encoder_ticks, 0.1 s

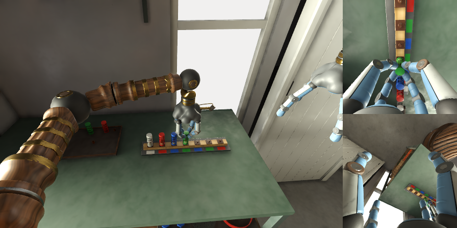R joints 70 104 -75 100 107 -101 -56, 628 -441 312, 0 0 -100, 0 100 0, 195, tips 0 -110 179, 109 0 179, 0 109 179, -109 0 179. L joints 21 87 -87 89 87 -93 123, 711 -5 99, 0 -1 -100, -58 -82 0, 20, tips 0 20 179, 20 0 178, 0 -19 179, -20 0 179. Torso joints 254. Base. Camera 124 6 662, 79 8 -61, 10 -99 0
2843,3237,1193,3188,3266,894,1411,195,0,-110,179,109,0,179,0,109,179,-109,0,179,2291,3041,1063,3066,3038,993,3442,20,0,20,179,20,0,178,0,-19,179,-20,0,179,254,0,0,2048

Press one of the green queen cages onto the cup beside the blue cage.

2842,3236,1192,3187,3266,894,1411,195,0,-110,179,109,0,179,0,109,179,-109,0,179,2292,3039,1057,3065,3037,998,3441,5,-1,2,168,-2,1,165,-1,6,164,5,-1,164,254,0,0,2048
